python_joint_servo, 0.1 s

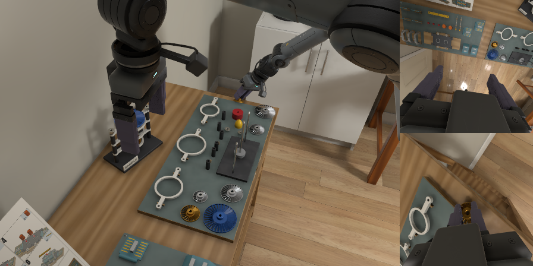R joints 50 48 -107 42 -7 9 147, 554 -546 33, 51 2 -86, -61 -69 -38, 20. L joints 143 30 -145 75 -84 47 115, 541 374 625, 0 0 -100, 0 -100 0, 94. Torso joints 775. Base. Camera 311 790 1042, 22 -70 -68, -95 -33 3
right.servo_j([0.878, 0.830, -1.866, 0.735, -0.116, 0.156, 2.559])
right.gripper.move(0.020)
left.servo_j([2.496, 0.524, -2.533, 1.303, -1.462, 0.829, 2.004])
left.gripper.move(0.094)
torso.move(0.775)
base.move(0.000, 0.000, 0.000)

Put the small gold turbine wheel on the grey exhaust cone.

right.servo_j([0.914, 0.890, -1.861, 0.819, -0.144, 0.134, 2.542])
right.gripper.move(0.000)
